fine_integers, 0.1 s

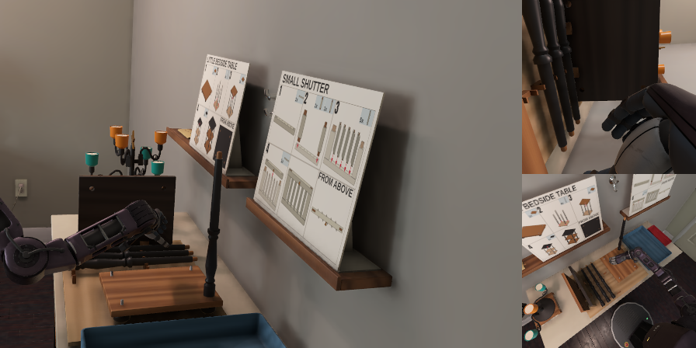R 568 -183 164, 68 21 -70, -6 97 23, 42, tips 12 12 105, 17 66 105, 3 67 105, -10 68 103, -23 69 91. Base. Camera 66 -1574 707, 48 85 -23, 88 -47 9
56774,-18260,16417,350,23736,3038,4199,1245,1196,10478,1717,6629,10530,309,6680,10493,-1037,6759,10257,-2335,6938,9128,0,0,0

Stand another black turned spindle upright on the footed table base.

55756,-14741,15015,735,25526,3332,4197,1247,1198,10509,1817,6629,10530,306,6666,10493,-1040,6741,10255,-2342,6921,9130,0,-5,0
